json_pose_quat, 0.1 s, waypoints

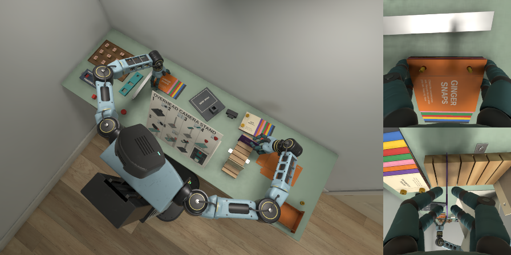R 503 -296 874, -9 56 -82, -99 -11 4, 13, tips 19 -14 131, 19 15 132, -19 14 131, -19 -15 131. L 504 408 773, -2 2 -100, 99 10 -2, 112, tips 19 66 130, 19 -69 129, -19 -69 129, -19 68 129. Base. Camera 96 -219 2009, 22 20 -95, 64 -77 -2
{"right": {"position": [0.503, -0.296, 0.874], "rotation": [0.186, -0.707, 0.641, 0.234], "gripper": 0.013, "thumb": [0.019, -0.014, 0.131], "index": [0.019, 0.015, 0.132], "middle": [-0.019, 0.014, 0.131], "ring": [-0.019, -0.015, 0.131]}, "left": {"position": [0.504, 0.408, 0.773], "rotation": [0.015, -0.671, -0.741, -0.002], "gripper": 0.112, "thumb": [0.019, 0.066, 0.130], "index": [0.019, -0.069, 0.129], "middle": [-0.019, -0.069, 0.129], "ring": [-0.019, 0.068, 0.129]}, "base": [0.000, 0.000, 0.000]}

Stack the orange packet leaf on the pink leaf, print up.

{"right": {"position": [0.503, -0.296, 0.871], "rotation": [0.188, -0.705, 0.641, 0.240], "gripper": 0.002, "thumb": [0.019, -0.009, 0.131], "index": [0.019, 0.009, 0.132], "middle": [-0.019, 0.009, 0.131], "ring": [-0.019, -0.011, 0.131]}, "left": {"position": [0.504, 0.408, 0.772], "rotation": [0.014, -0.670, -0.742, -0.001], "gripper": 0.106, "thumb": [0.019, 0.065, 0.130], "index": [0.019, -0.070, 0.129], "middle": [-0.019, -0.070, 0.129], "ring": [-0.019, 0.067, 0.129]}}
